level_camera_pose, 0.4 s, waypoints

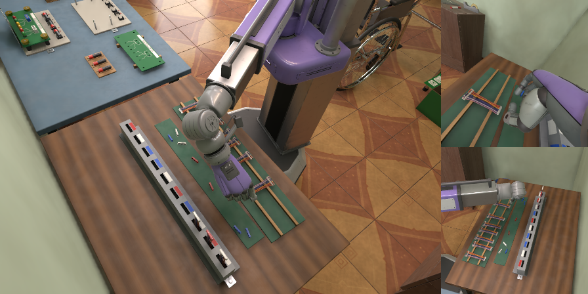R 112 714 375, 25 96 13, 52 -2 -85, 6, tips 18 31 104, 18 66 105, 6 36 87, -8 31 78, -18 32 70. Base. Camera 1593, 6 81 58, 100 -7 0
R528678344525596513552498415006t500500500i500500500m500500500r500500500l500500500 B500500500

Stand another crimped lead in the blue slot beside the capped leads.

R539690352536591523553500415006i500499500l501500500
